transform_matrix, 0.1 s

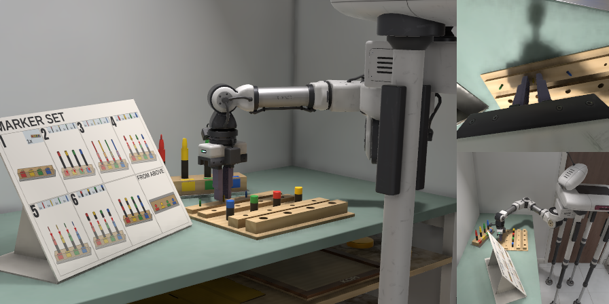R 706 20 36, -1 1 -100, -1 -100 -1, 16. Base. Camera -597 1136 429, 74 -65 -17, -66 -76 1
matrix: 1.000 -0.008 -0.012 0.706 -0.008 -1.000 0.007 0.020 -0.012 -0.007 -1.000 0.036; gripper: 0.016
base: 0.000 0.000 0.000

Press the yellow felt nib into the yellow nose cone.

matrix: 1.000 -0.008 -0.011 0.706 -0.008 -1.000 0.007 0.020 -0.011 -0.007 -1.000 0.035; gripper: 0.003
